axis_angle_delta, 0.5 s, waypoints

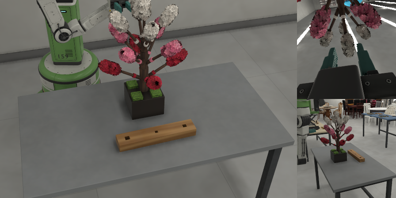R 376 411 1100, 93 37 7, -37 93 -7, 44. Base. Camera 2161 498 2005, -77 1 -63, 1 100 1

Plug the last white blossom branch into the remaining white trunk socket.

position: -0.3 -0.1 0.0; rotation: -0.08 0.99 0.14 0.6; gripper: 9.4
base: 0.0 0.0 0.0
